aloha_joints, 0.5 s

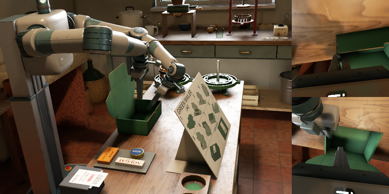R joints 100 33 -114 112 -81 63 85, 522 -111 130, -11 15 -98, -20 -97 -12, 0. L joints 79 -5 -108 48 117 -97 -140, 556 -34 38, -58 12 -81, -20 -98 0, 9. Torso joints 737. Base. Camera 784 -1560 747, -15 91 -39, 99 13 -7
[1.386, -0.083, -1.892, 0.835, 2.045, -1.701, -2.449, 0.07, 1.742, 0.577, -1.987, 1.958, -1.407, 1.104, 1.484, 0.00, 0.737, 0.000, 0.000, 0.000]

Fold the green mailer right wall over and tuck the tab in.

[1.389, -0.080, -1.889, 0.841, 2.048, -1.702, -2.446, 0.04, 1.719, 0.411, -2.013, 2.003, -1.655, 0.996, 1.786, 0.00, 0.735, 0.000, 0.000, 0.000]
